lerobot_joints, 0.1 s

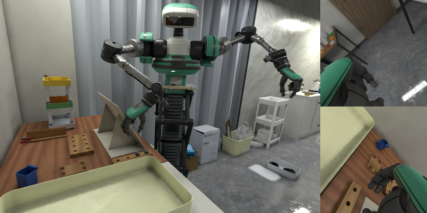R joints 84 34 -116 94 -124 92 -54, 456 -224 166, -15 -10 -98, 49 -87 2, 37, tips 15 21 124, 24 72 125, 6 73 125, -10 40 66, -22 39 59. L joints 37 123 -59 119 80 -32 43, 341 534 344, 0 -1 -100, -91 -40 0, 11, tips 15 -28 124, 16 -65 125, 6 -43 74, -10 -41 66, -21 -39 60. Torso joints 414. Base. Camera 1199 -126 479, -97 2 -25, 1 100 4
{"right_j1.pos": 84.2, "right_j2.pos": 34.2, "right_j3.pos": -115.7, "right_j4.pos": 94.2, "right_j5.pos": -123.7, "right_j6.pos": 92.0, "right_j7.pos": -53.5, "right_grip.pos": 38, "right_thumb_x.pos": 14.8, "right_thumb_y.pos": 20.9, "right_thumb_z.pos": 123.8, "right_index_x.pos": 24.0, "right_index_y.pos": 72.1, "right_index_z.pos": 125.2, "right_middle_x.pos": 6.0, "right_middle_y.pos": 72.8, "right_middle_z.pos": 125.1, "right_ring_x.pos": -9.8, "right_ring_y.pos": 39.9, "right_ring_z.pos": 66.0, "right_little_x.pos": -21.6, "right_little_y.pos": 39.5, "right_little_z.pos": 59.2, "left_j1.pos": 36.9, "left_j2.pos": 123.2, "left_j3.pos": -58.8, "left_j4.pos": 119.3, "left_j5.pos": 79.6, "left_j6.pos": -31.8, "left_j7.pos": 43.2, "left_grip.pos": 12, "left_thumb_x.pos": 15.4, "left_thumb_y.pos": -28.2, "left_thumb_z.pos": 124.1, "left_index_x.pos": 15.5, "left_index_y.pos": -65.4, "left_index_z.pos": 125.0, "left_middle_x.pos": 6.4, "left_middle_y.pos": -43.5, "left_middle_z.pos": 74.3, "left_ring_x.pos": -9.7, "left_ring_y.pos": -40.6, "left_ring_z.pos": 66.1, "left_little_x.pos": -20.9, "left_little_y.pos": -38.8, "left_little_z.pos": 59.8, "t1.pos": 413.6, "forward.pos": 0.0, "left.pos": 0.0, "turn_left.pos": 0.0}

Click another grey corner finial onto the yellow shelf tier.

{"right_j1.pos": 79.1, "right_j2.pos": 31.3, "right_j3.pos": -117.5, "right_j4.pos": 93.6, "right_j5.pos": -126.3, "right_j6.pos": 90.5, "right_j7.pos": -48.5, "right_grip.pos": 38, "right_thumb_x.pos": 14.9, "right_thumb_y.pos": 20.1, "right_thumb_z.pos": 123.8, "right_index_x.pos": 24.0, "right_index_y.pos": 72.1, "right_index_z.pos": 125.2, "right_middle_x.pos": 6.0, "right_middle_y.pos": 72.7, "right_middle_z.pos": 125.1, "right_ring_x.pos": -9.8, "right_ring_y.pos": 39.7, "right_ring_z.pos": 66.4, "right_little_x.pos": -20.6, "right_little_y.pos": 38.8, "right_little_z.pos": 59.4, "left_j1.pos": 36.9, "left_j2.pos": 123.1, "left_j3.pos": -58.7, "left_j4.pos": 119.3, "left_j5.pos": 79.6, "left_j6.pos": -31.8, "left_j7.pos": 43.2, "left_grip.pos": 12, "left_thumb_x.pos": 15.4, "left_thumb_y.pos": -28.2, "left_thumb_z.pos": 124.0, "left_index_x.pos": 15.4, "left_index_y.pos": -65.3, "left_index_z.pos": 124.9, "left_middle_x.pos": 6.4, "left_middle_y.pos": -43.7, "left_middle_z.pos": 74.0, "left_ring_x.pos": -9.7, "left_ring_y.pos": -40.7, "left_ring_z.pos": 66.1, "left_little_x.pos": -20.7, "left_little_y.pos": -38.8, "left_little_z.pos": 59.8, "t1.pos": 413.5, "forward.pos": 0.0, "left.pos": -0.1, "turn_left.pos": 0.0}
